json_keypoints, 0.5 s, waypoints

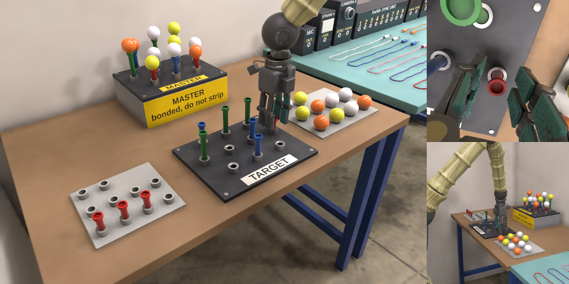R 634 -226 55, 0 1 -100, -29 -96 -1, 40. Camera 257 476 514, 54 -63 -56, -78 -63 -4
{"arm": {"points": [634.0, -226.6, 175.2, 643.0, -197.4, 55.4, 625.8, -254.4, 55.0]}}

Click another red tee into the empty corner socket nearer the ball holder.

{"arm": {"points": [634.8, -217.3, 220.4, 643.7, -188.2, 100.6, 626.5, -245.2, 100.2]}}
